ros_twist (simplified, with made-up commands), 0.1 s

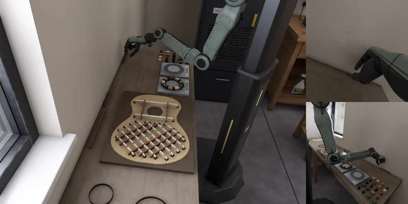R 682 140 82, 32 22 -92, 85 36 38, 3, tips 19 40 149, 21 73 150, 8 52 89, -13 48 79. Base. Camera -423 1206 865, 50 -61 -61, -75 -66 5

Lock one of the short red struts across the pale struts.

twist: {linear: {x: 0.157, y: -0.115, z: -0.088}, angular: {x: 0.06, y: -0.10, z: -0.02}}
gripper: {position: 0.003}
thumb: {thumb_x: 0.000, thumb_y: 0.000, thumb_z: 0.000}
index: {index_x: 0.000, index_y: 0.000, index_z: 0.000}
middle: {middle_x: 0.000, middle_y: 0.000, middle_z: 0.000}
ring: {ring_x: 0.000, ring_y: 0.000, ring_z: 0.000}
cmd_vel: {linear: {x: 0.000, y: 0.000}, angular: {z: 0.00}}
